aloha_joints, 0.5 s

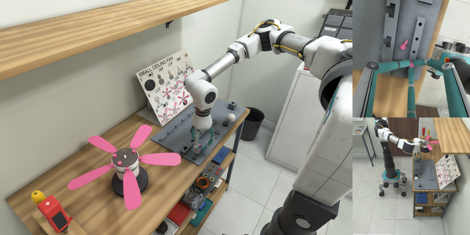R joints 89 43 -113 109 -100 67 86, 418 -132 837, 0 0 -100, -95 31 0, 8, tips 0 -10 198, 9 6 199, -9 5 199. Torso joints 407. Base. Camera 95 470 1544, 47 -63 -61, -80 -60 0
[1.546, 0.753, -1.974, 1.895, -1.748, 1.178, 1.497, 0.04, 0.000, -0.010, 0.198, 0.009, 0.006, 0.199, -0.009, 0.005, 0.199, 0.407, 0.000, 0.000, 0.000]

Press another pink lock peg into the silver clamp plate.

[1.617, 0.749, -1.956, 1.919, -1.679, 1.223, 1.505, 0.00, 0.000, -0.001, 0.195, -0.003, -0.001, 0.193, 0.005, -0.002, 0.194, 0.406, 0.000, 0.000, 0.000]
